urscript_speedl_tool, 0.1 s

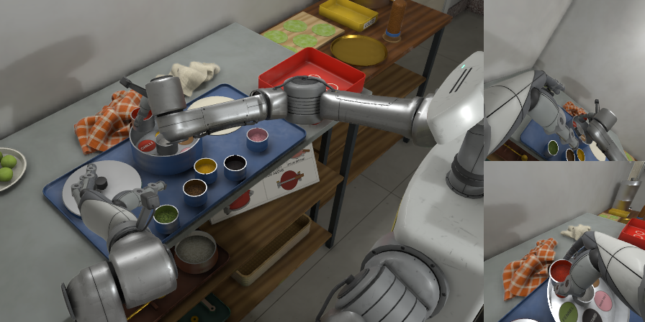R -246 843 1039, -52 84 16, 29 0 96, 34, tips 13 16 134, 16 84 136, 7 48 68, -12 46 61. L -193 641 614, 18 30 94, 98 -1 -19, 104, tips 9 10 133, 25 -112 135, 6 -113 135, -11 -113 131. Base. Camera 966, 1 70 72, 100 -1 0

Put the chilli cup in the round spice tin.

speedl(in_tool([-0.041, 0.000, 0.066, 0.00, 0.00, 0.00]), a=5) # right
rq_move(208) # right
set_thumb([0.000, 0.000, 0.000]) # right
set_index([0.000, 0.000, 0.000]) # right
set_middle([0.000, 0.000, 0.000]) # right
set_ring([0.000, 0.000, 0.000]) # right
speedl(in_tool([0.000, 0.000, 0.000, 0.00, 0.00, 0.00]), a=5) # left
rq_move(0) # left
set_thumb([0.000, 0.000, 0.000]) # left
set_index([0.000, 0.000, 0.000]) # left
set_middle([0.000, 0.000, 0.000]) # left
set_ring([0.000, 0.000, 0.000]) # left
set_base([0.000, 0.000, 0.00])
